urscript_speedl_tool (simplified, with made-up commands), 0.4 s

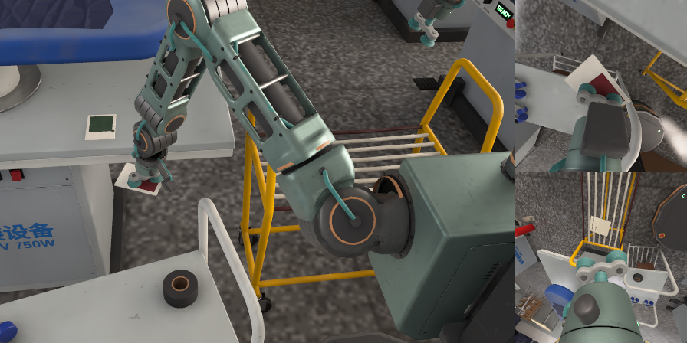R 385 487 971, -19 94 27, 47 33 -82, 40. L -204 815 811, -24 94 23, 91 14 39, 0. Camera 1551, 5 69 73, 100 -7 0

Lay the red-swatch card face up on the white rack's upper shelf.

right: speedl(in_tool([0.000, 0.000, 0.000, 0.00, 0.00, 0.00]), a=5)
right: rq_move(0)
left: speedl(in_tool([-0.186, -0.084, 0.117, 0.10, -0.10, -0.31]), a=5)
left: rq_move(255)
